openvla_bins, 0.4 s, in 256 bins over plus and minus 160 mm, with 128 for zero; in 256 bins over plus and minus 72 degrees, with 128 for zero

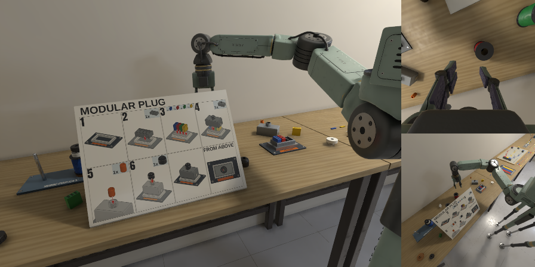R 19 -98 849, 5 92 38, -100 3 7, 50. Base. Camera 390, -5 -92 -38

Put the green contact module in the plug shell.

123 128 129 128 131 129 105 128 128 128
